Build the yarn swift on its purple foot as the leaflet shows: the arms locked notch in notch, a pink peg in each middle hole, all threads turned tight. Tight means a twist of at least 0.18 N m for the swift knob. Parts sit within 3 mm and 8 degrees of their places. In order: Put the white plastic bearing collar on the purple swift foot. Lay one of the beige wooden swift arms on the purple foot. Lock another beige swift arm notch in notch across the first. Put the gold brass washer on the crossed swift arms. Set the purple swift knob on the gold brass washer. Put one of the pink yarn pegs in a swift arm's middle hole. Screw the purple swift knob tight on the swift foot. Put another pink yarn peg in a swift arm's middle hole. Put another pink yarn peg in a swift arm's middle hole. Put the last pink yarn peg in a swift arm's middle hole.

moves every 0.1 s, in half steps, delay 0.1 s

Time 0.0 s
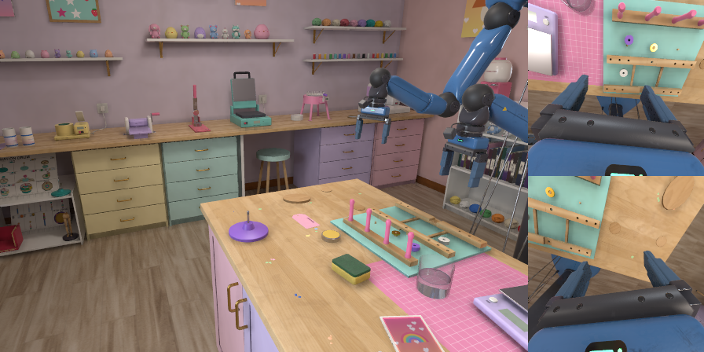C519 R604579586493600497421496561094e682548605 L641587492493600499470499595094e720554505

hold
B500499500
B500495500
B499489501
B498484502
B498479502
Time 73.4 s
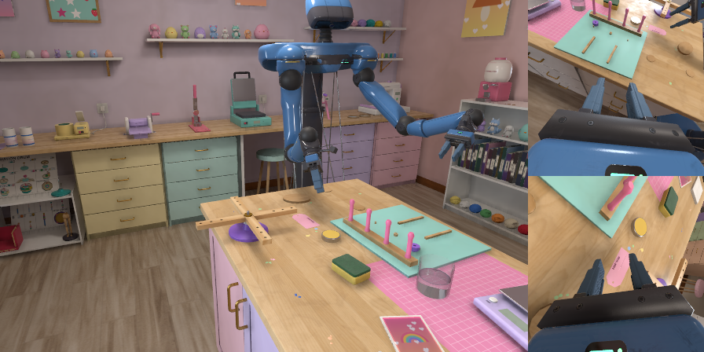C519 R560622568512579440486441420046e542614672 L682598588437559449437500578040e676584683

R609502556512432549500
R610502558511430545500
R610500558512428542500
R607502557513428540500
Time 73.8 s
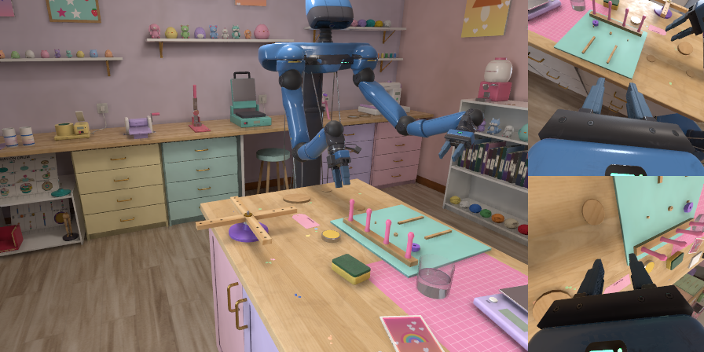C519 R585623581510588453549455426046e552612670 L682598588437559449437500578040e676584683

R607502557514428537500
R607502557515426533500
R609500556516424528500
R609500556515422527500
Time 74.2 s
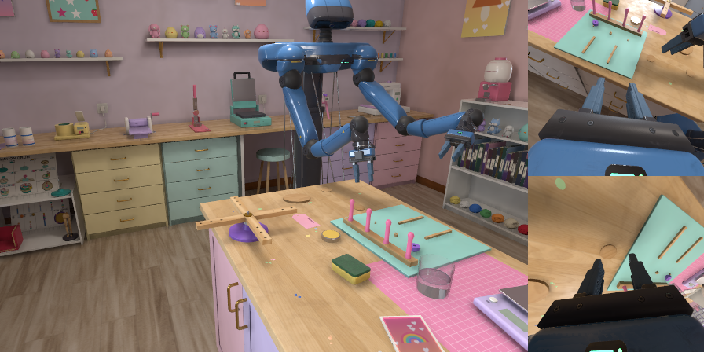C519 R606623591507594467588478457046e562608667 L682598588437559449437500578040e676584683

R607500557516422524500
R607500557518422522500
R607500557518420517500
R602500555517422513500
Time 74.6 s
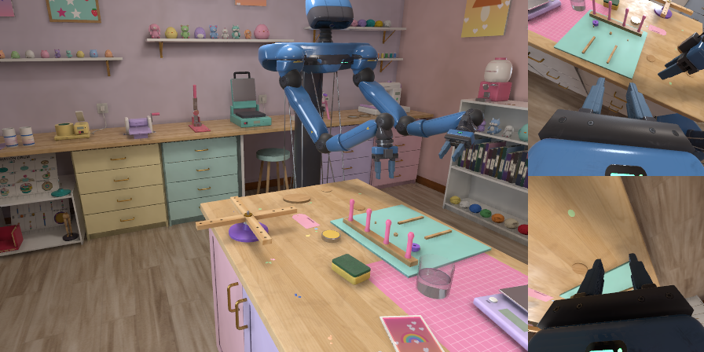C519 R634624605503599485598500522046e581596664 L682598588437559449437500578040e676584683

R597500552516428510500
R582500542515440506500
R561498530511456503500
R535498518506474500500
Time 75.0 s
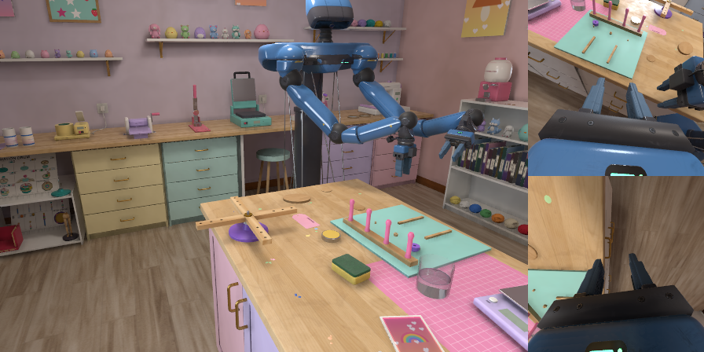C519 R653624614500600497577502564046e591587663 L683598588437559449437500578040e676584683

R513500506504490499500
hold
hold
R500498500
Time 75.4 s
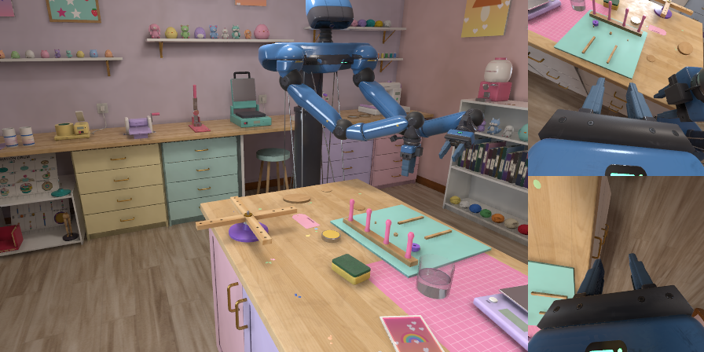C519 R657624616500600500569500573046e594583662 L682598588437559449437500578040e676584683

B500501499
B499504494
B498509488
B498513482
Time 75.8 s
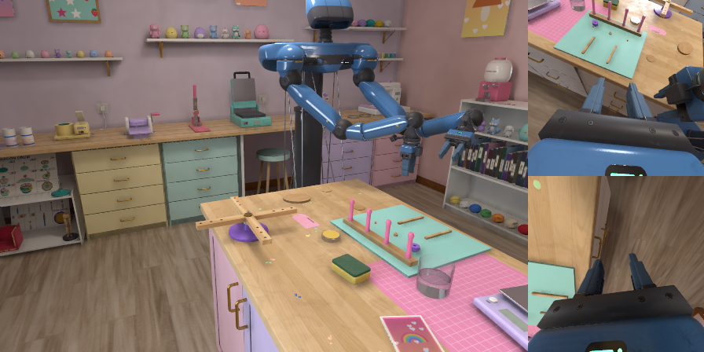C519 R657624616500600500569499572046e594583662 L682598588437559450438500578040e677584682

R501500502 B498518476
B497522470
B496526465
B495530459
